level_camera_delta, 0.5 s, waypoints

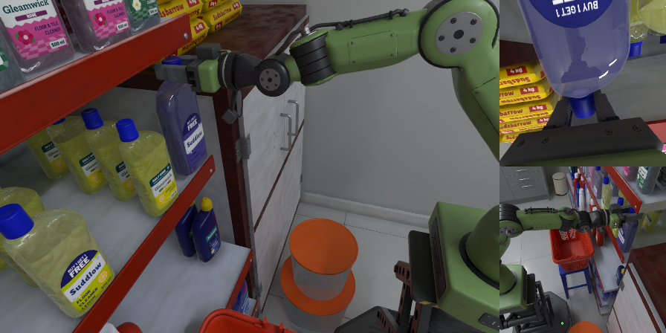R -176 201 594, -94 1 35, -35 0 -94, 40. Camera 816, -4 61 79, 100 7 0

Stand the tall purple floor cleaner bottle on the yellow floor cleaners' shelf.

R475514509500500501490
